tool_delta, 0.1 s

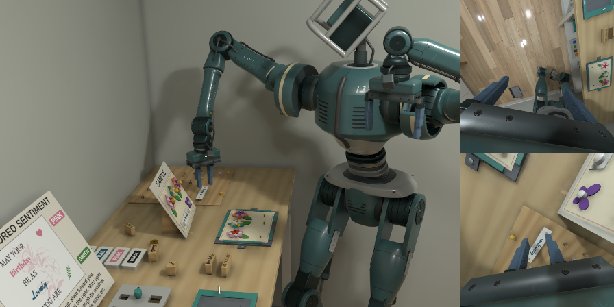R -119 718 1778, -1 100 1, -84 0 -55, 33. L 373 382 1243, 0 100 0, -76 0 65, 110. Base. Camera 790, -1 33 95, 100 4 0

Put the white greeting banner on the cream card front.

R487496501500499519500 L500500500 B500500500
